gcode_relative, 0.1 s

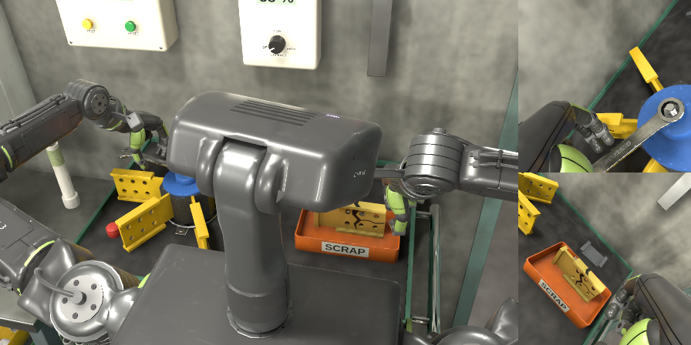R 357 -119 1142, 1 0 -100, 97 26 1, 14, tips 17 26 107, 18 68 108, 6 43 74, -10 41 66, -21 39 59. L 520 395 1073, 1 -1 -100, -94 34 -1, 36, tips 15 -21 124, 24 -72 125, 6 -72 125, -10 -40 66, -22 -39 59. Base. Camera -322 -124 1762, 75 25 -62, 27 -96 -6

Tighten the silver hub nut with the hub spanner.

T1 G91 G1 X0.0 Y0.0 Z0.0 A0.0 B0.0 C0.0 S13.9
T2 G91 G1 X0.9 Y-0.3 Z-1.1 A-2.0 B1.2 C0.4 S29.5
T2 M100 (thumb) 0.1 -1.5 0.0
T2 M100 (index) 0.0 1.5 0.0
T2 M100 (middle) 0.0 1.5 0.0
